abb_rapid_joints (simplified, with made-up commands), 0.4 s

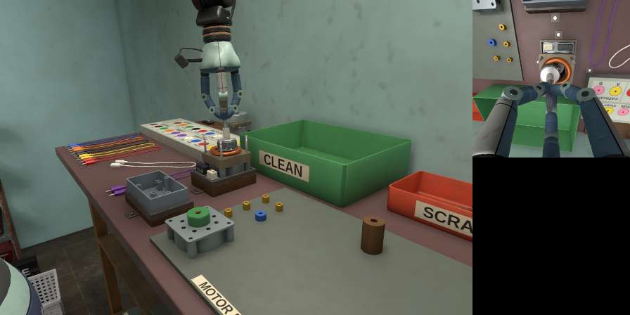R joints -22 30 86 -9 62 -32, 494 175 165, -4 -12 -99, 51 85 -12, 1, tips 0 -10 145, 5 4 143, -7 4 144. Torso joints 288. Base. Camera 93 -427 300, 55 77 -31, 80 -59 -5
MoveAbsJ [-22.0,30.2,86.5,-9.1,61.9,-32.5], v10, fine, tool0;
g_MoveTo 0.7;
Set_thumb [0.0,-10.2,145.0];
Set_index [5.2,3.8,143.4];
Set_middle [-7.2,4.5,144.1];
Set_torso [288.3];
Set_base [0.0,0.0,0.0];

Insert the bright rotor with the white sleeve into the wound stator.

MoveAbsJ [-20.7,28.4,89.3,-7.0,58.7,-34.6], v30, fine, tool0;
g_MoveTo 18.2;
Set_thumb [0.0,12.8,130.0];
Set_index [-15.4,-10.0,125.6];
Set_middle [14.8,-14.5,124.1];
